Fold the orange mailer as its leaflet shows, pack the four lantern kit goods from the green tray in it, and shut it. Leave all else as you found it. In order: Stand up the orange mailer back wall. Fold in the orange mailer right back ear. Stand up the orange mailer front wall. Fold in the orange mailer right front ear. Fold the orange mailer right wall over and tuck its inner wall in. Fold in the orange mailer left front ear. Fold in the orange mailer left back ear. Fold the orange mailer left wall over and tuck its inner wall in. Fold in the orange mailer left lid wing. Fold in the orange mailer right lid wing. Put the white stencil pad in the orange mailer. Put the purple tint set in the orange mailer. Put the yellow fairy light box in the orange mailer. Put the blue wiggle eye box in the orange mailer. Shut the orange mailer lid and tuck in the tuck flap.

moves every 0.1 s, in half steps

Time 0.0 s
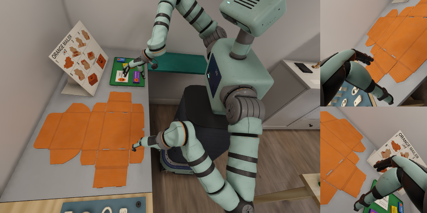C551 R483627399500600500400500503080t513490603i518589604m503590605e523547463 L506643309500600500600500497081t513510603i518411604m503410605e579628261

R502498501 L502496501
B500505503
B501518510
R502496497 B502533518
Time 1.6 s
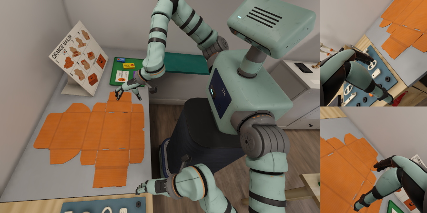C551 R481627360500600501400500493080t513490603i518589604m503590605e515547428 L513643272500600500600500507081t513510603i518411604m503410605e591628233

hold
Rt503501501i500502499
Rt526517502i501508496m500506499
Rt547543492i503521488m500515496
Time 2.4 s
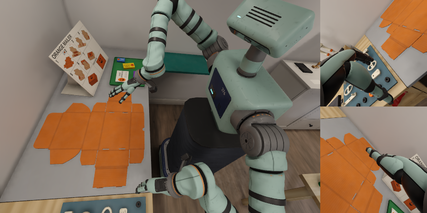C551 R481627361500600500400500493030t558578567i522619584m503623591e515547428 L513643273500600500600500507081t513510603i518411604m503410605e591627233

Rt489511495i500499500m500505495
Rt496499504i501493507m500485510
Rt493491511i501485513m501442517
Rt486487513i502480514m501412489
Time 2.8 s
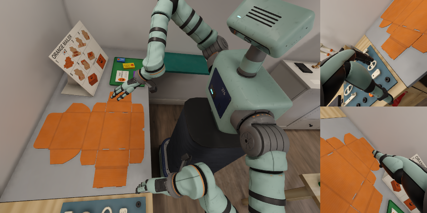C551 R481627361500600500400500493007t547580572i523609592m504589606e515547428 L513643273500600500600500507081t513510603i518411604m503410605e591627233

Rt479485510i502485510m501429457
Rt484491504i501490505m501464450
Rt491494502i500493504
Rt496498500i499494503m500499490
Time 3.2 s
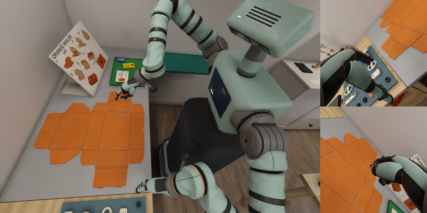C551 R481627361500600500400500493000t529568579i524595601m505533556e515547428 L513643273500600500600500507081t513510603i518411604m503410605e591627233

Rt499497502m500500497
R503498500t500497500
R507500497496502495500t500498500
R517506490489506487500
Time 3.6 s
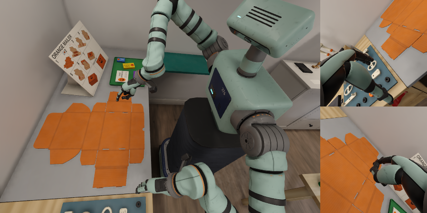C551 R482628360503600498400503494000t528566579i524592602m505534554e515547428 L513643273500600500600500507081t513510603i518411604m503410605e591627233

R527512480481508479500e491518506
R536516469472512470500e490522507
R546516459465520460500e486530512
R553510449457526450500e484538516
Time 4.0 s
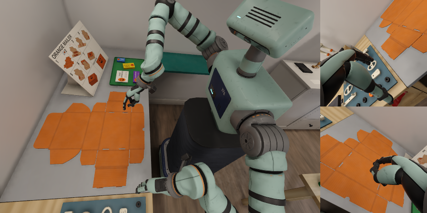C551 R491631351527593474404528503000t527565579i524592602m505534554e512552429 L513643273500600500600500507081t513510603i518411604m503410605e591628233

R557496440449530441500e484546523
R559480431443538432500e483554524
R549462427439546424500e484558526
R532440427433554415500e486566530
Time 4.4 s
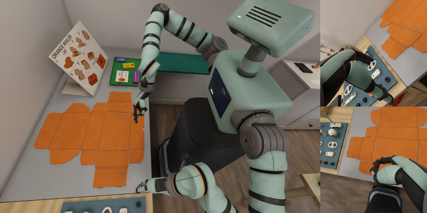C551 R503625333550549428435575506000t527565579i524592602m505534554e509563433 L513643273500600500600500507081t513510603i518411604m503410605e591628233

R510418434430560406500e488574533
R480400449429566400500e493578534
R442396471429572393500e498582538
R407400500429574386500e504584540
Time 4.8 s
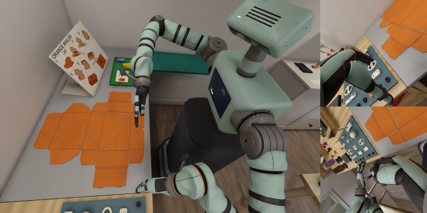C551 R494601323510474404503597474000t527565579i524592602m505534554e508577440 L513643273500600500600500507081t513510603i518411604m503410605e591627233

R376416532430576381500e508588540
R353442565431578377500e514588539
R343480597432578375500
R347518622433576376500
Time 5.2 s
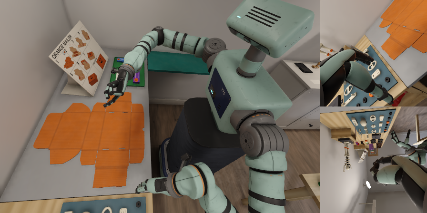C551 R458592340426465443542542419000t527565579i524592602m505534554e510594449 L513643273500600500600500507081t513510603i518411604m503410605e591628233

R366554640437574379500e531580536
R390584648439570383500
R422608648441566387500e538568532
R452618640446562393500e538560529
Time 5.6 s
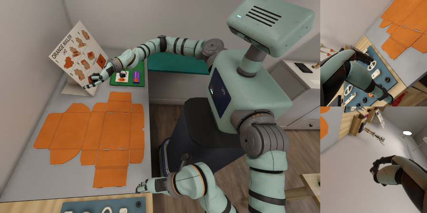C551 R436615373406532492500476403000t527565579i524592602m505534554e518608458 L513643273500600500600500507081t513510603i518411604m503410605e591628233

R481618627450556401500e537552527
R507614611455552409500e537546527
R523602595460546418500e535538523
R533586578465538428500e533530519
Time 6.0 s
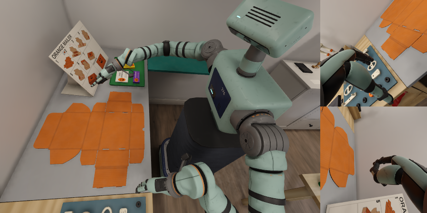C551 R439641396446584500445465424000t527565579i524592602m505534554e527618464 L513643273500600500600500507081t513510603i518411604m503410605e591628233

R539568562470532439500e530524516
R538552547474526450500e522520513
R533540536480520459500e517514510
R526526526486514471500e513508506
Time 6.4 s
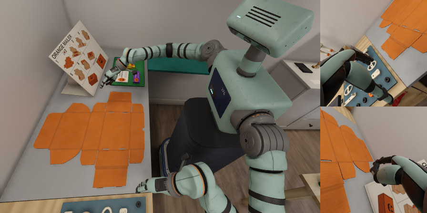C551 R447653406478597490422476442000t527565579i524592602m505534554e533623468 L513643273500600500600500507081t513510603i518411604m503410605e591628233

R517514514493508483500e508506503
R508504506496504492500
R503498502
hold
hold
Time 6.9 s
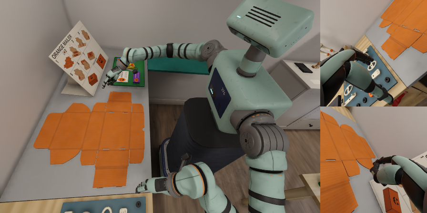C551 R449654407483598488419479445000t527565579i524592602m505534554e534623468 L513643273500600500600500507081t513510603i518411604m503410605e591628233

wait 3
R503494500
hold
hold
R503498500 L496500502500502500500
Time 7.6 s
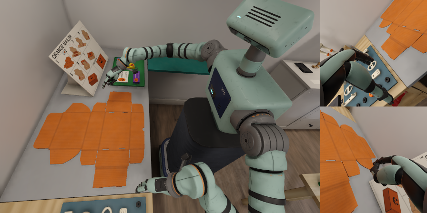C551 R449654407483598488419479445000t527565579i524592602m505534554e534623468 L513643273500600500600500507081t513510603i518411604m503410605e591628233

R500508500 L465510512496510499500
R496520502 L431522522491518499500
R493524503 L415528526488522499500e415528530
R494524501 L413528529487522501500e418532540
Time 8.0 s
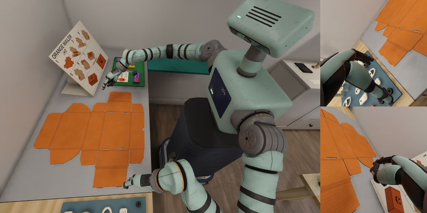C551 R448658407483598488419479445000t527565579i524592602m505534554e534625467 L500648277501600494600498496081t513510603i518411604m503410605e578631237

R494522501502500501500 L416526528487522501500e421526542
R496520502 L417526527487524501500e425520543
R497522500 L416526528490524500500e429516545
R496522499 L414526527490524500500
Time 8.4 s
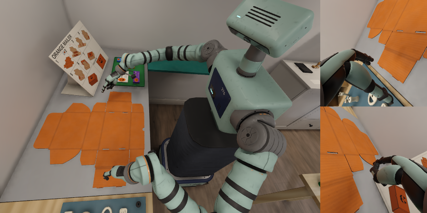C551 R446664407483598488419479444000t527565579i524592602m505534554e534627465 L480654282501599485598496479081t513510603i518411604m503410605e561635246

R494522501 L414528527487524501500
R494520501 L417528527487522501500
R499512502 L417526527489522502500
L423524526489522502500
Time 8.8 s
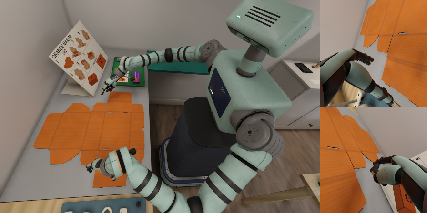C551 R445668407483598489419479444000t527565579i524592602m505534554e534629464 L461661288499597476592492463081t513510603i518411604m503410605e546634256

R503496500 L454514516493514503500
L487502505
hold
hold
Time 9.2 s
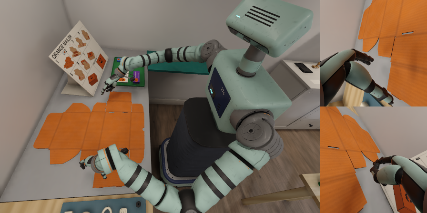C551 R445668407483598489419479444000t527565579i524592602m505534554e534629464 L455664290497596473590491457081t513510603i518411604m503410605e541633260

hold
hold
L501496498
L503494500
L503494500
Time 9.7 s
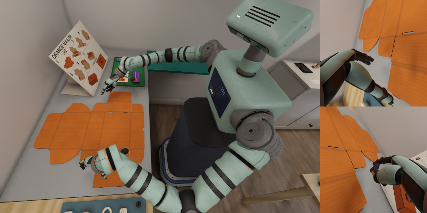C551 R445668407483598489419479444000t527565579i524592602m505534554e534629464 L455663290497596473590491457081t513510603i518411604m503410605e542633260

hold
hold
R502498501 L503498500
R503512500e493510500 L503512500e494510498
R503530500501500498500e489524505 L503528500e491524491
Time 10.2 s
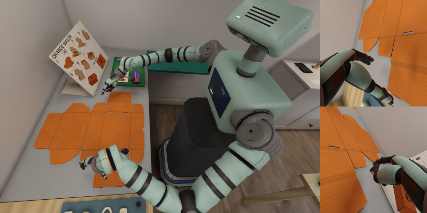C551 R445670407483598489419479444000t527565579i524592602m505534554e534630464 L455665290497596473590491457081t513510603i518411604m503410605e542634260

R500536500e486534510 L500538500501500498500e488534486
R498528499e487530511 L499530502e486528482
R500514500499500502500e490516510 L501512498499500502500e490512483
R503496500e495500507 L504496501e494496488
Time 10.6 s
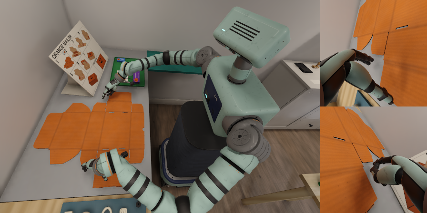C551 R444677407483598489419480444000t527565579i524592602m505534554e531636467 L454672290497596473590491457081t513510603i518411604m503410605e540640255

L506490502
R506494499
hold
hold
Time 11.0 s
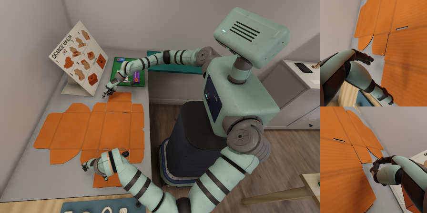C551 R445676407483598489419479444000t527565579i524592602m505534554e531635467 L455671290496596473590491457081t513510603i518411604m503410605e540639255

R500518497 L500520500
R502536494 L500538503
R503534495 L502534504
R504522498 L505524503
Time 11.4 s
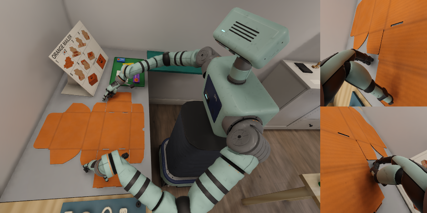C551 R445682406483598488419479444000t527565579i524592602m505534554e532638465 L455677290497596473590491457081t513510603i518411604m503411605e540641256

R506512499 L506514502
Ri501499500
hold
Ri502496501 Li503502501m503501501
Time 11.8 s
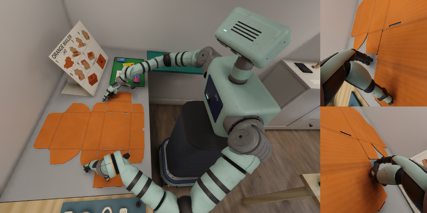C551 R445683406482598488420478445000t527565579i523596600m505534554e532639465 L455678291494596473590493457081t513510603i516410604m501410605e541642256

Lm503501501
R505500493 L505506506m504501501
R511496488i502496502 L511502513i503502501
R515496489 L514500515i504502501m504502501
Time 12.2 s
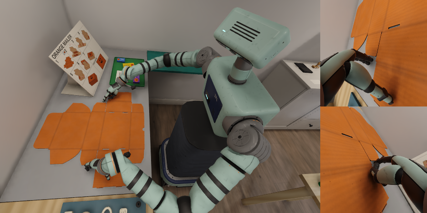C551 R447683405482598488419479445000t527565579i524595601m505534554e533639465 L456678292495596473590493458081t513510603i517410604m503409605e541643256

R520496490i502495502 L518502513
R525498496i501494502 L525502510
R532500500i502494502 L534502507
R540500502 L540502506501502496500m502503501
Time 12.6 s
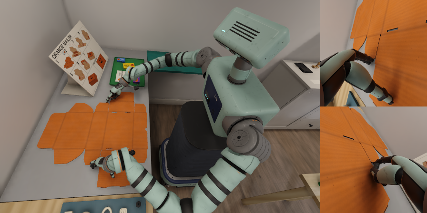C551 R452683404482598488419479445000t527565579i523593602m505534554e536640467 L461677294495596473590493458081t513510603i517412605m505409605e544644255

R547500504 L545504505
R551500504i503495502 L551504507i503500500m501504501
R554500504 L556504508
R557502506 L557502509i503499500m500505501
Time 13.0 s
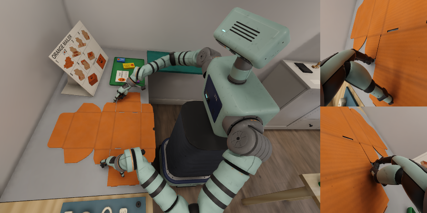C551 R463682406482598488419478445000t527565579i524591602m505534554e543640472 L472677296495596474590493458081t513510603i518413605m505410605e550645251

R558502505i503497501 L559502507m500504500
R558502505 L557504506i503498499
R557502503 L556504508i503498499
R554502504 L553502508m500501500
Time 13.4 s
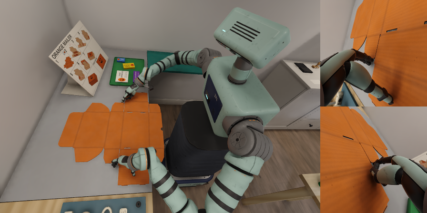C551 R475682407482598488419478445000t527565579i524591603m505534554e552640477 L484678297495596474590493458081t513510603i517411604m504412605e557646247

R548502505 L549502508i504499500
R542502503 L541502505i504499500
R533502502i503498500 L534502504m499500500
R522502501 L521502505
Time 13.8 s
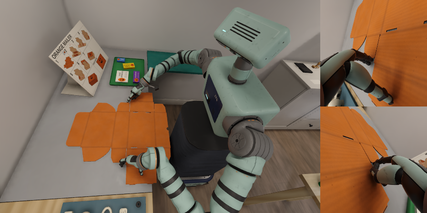C551 R482682408482598488419478445000t527565579i524592602m505534554e558640480 L492678298495596474590493458081t513511603i517410604m503412605e562647245

Li504500500m500500501
hold
hold
R493482500500490500500 L507478517502502497500m501499500
R483466503497480500500 L511458537505504496500
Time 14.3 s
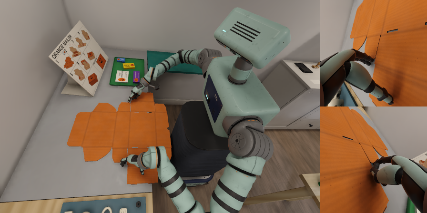C551 R482681408482598487421478443000t527565579i524588603m505534554e558638481 L492676299496597474590492458081t513511603i518413605m503411606e562646245

R478474507496470499500i503502500 L518468562508506496500
R476494510494464501500i499503500 L528488581512506496500i498500500e474528540
R474502513493464503500i498502499e463460501 L532496589514506498500i497500500e480536549
R470502515492464504500i498501499 L533498588514506498500
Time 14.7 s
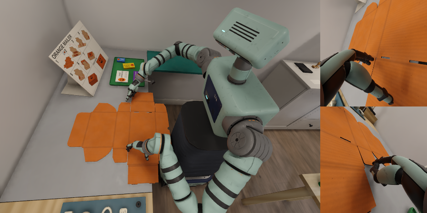C551 R476679410486597480437475426000t527565579i526592603m505534554e550626484 L497672316497598483588494453081t513511603i519411604m504411606e556651253

R469502512492464504500 L533498588514506498500
R471504509493464503500 L532498589514506498500
R474504509493464503500 L532500586514506498500
R474502509492464504500 L531500584514504498500
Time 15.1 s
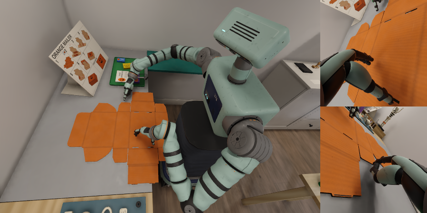C551 R469681413490595471460469413000t527565579i525592602m505534554e544631479 L504673336499600493586497449081t513511603i518411604m504411606e552658265

R474504509492464504500 L528504574512504496500
R471504509495464504500 L523512561511504498500
R471504509495464504500 L514526535
R473502507495464504500 L507534510503502500500
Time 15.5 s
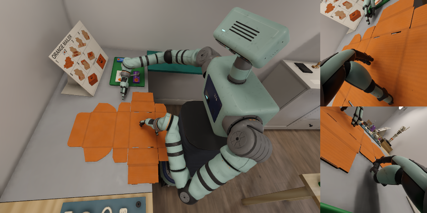C551 R463682415497593463487463408000t527565579i525592602m505534554e534636469 L509676350500600499585500447081t513511603i518411604m504411606e552662274

R473502507495464504500 L503524500
R474504509496466502500e430498416 L502514497500500500500
R483504503499480502500 L504514498499500509500
R496502499501494498500 L504512498498500520500
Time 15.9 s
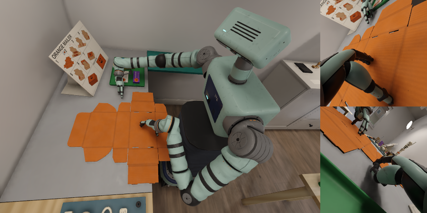C551 R458683416504591459509458410000t527565579i525592602m505534554e521636454 L509678350494600501585505447081t513512603i518411604m504410605e555663273

L507512497497500528500m500500501
R503496500 L507514497498500530500t500498501
L507514497499502529500
R501498491 L505514496499502529500t501497501
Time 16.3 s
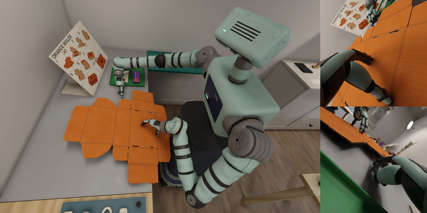C551 R458683417504591459509459409000t527565579i525592602m505534554e521636454 L510678350475597500582521447081t512512603i518411604m503410605e560665270

R503496458 L502516497499500529500
R507494421500500500500 L502516497499500526500m500500501
R510494407 L501514496498502516500t502497501
R510494404497500500500 Lm501501501
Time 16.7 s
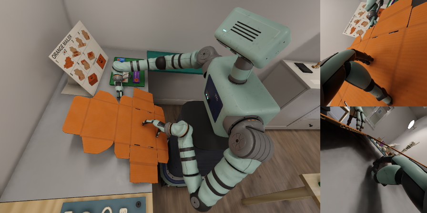C551 R460683402504591460510459409000t527565579i525592602m505534554e522639452 L511678350455590499576537446081t511511603i518411604m502409605e565665268

R510496404 Lt503498501
R509496411 L492512497500500497500
R507490446 L491512496499500484500t503498501m502503501
R503486482497498500500 L488512496500498473500e479496509
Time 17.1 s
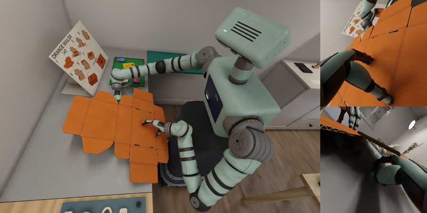C551 R461682385504591459510459409000t527565579i525592602m505534554e522642447 L511678350460591499577533446081t512510603i518411604m503409605e564665269

R498488499498496499500 L488512499500498466500m501503502
R497486500500496500500 L490512497498500464500m501503502
R498484499 L490514497498500464500m501504502
R500484500500496500500 L492514497497500463500
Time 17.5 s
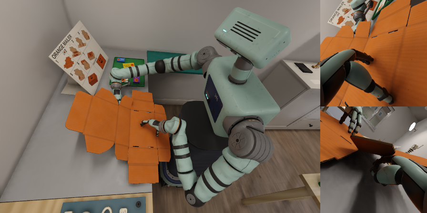C551 R461680385505591458512458410000t527565579i524591602m505534554e521641447 L510678350482598499583515447081t513510603i518411604m503409604e559665273

R501482498i500501500 L494514498498500462500m502504503
R501484498500496500500i500501500 L496512499497500463500m502505503
Ri500502500 L498514499496500475500
Ri500503499 Lt500501500
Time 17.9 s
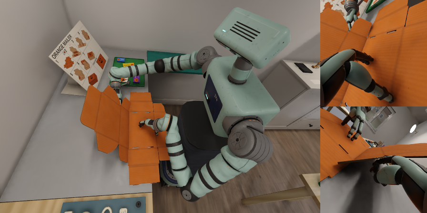C551 R461678384506591458514458411000t527565579i524590603m505534554e520640447 L509677350501600499585499447081t514509604i518411604m502408604e555665277

Lt499501499m504507503
Ri500503499 Lt498502499
R501492498 L506516499496504492500m504508504
R505484496501494498500 L502516497491514496500
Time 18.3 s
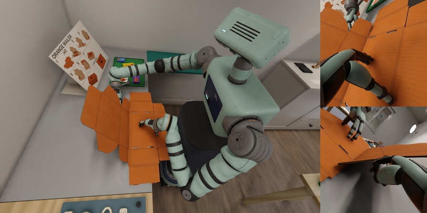C551 R461678384506591458515458411000t527565579i524592602m505534554e520640447 L509677350500600499585499447081t513511603i518411604m502408604e555665276

R507478493501488498500i501503498 L498516496483524500500m505509504
R510474490501486498500 L496516495482530502500
R513474489503488500500 L497516493482530502500m506508503
R520474485507490500500i501503498 L499518494479530502500
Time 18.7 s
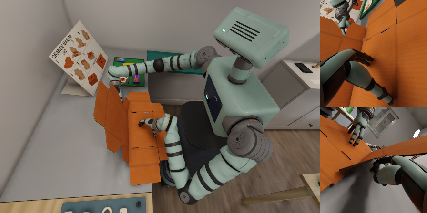C551 R463674383510591459522458412000t527565579i524592602m505534554e518638446 L507677349490599490574500433081t513511603i518411604m500411606e551662273

R531474480512492501500 L499518494479532502500
R534474480513494502500 L502518494482532502500m508505502
R532478479515496503500i502504498 L500520493482530504500m509501501
R529482476515498503500 L497522493484528508500m510496501
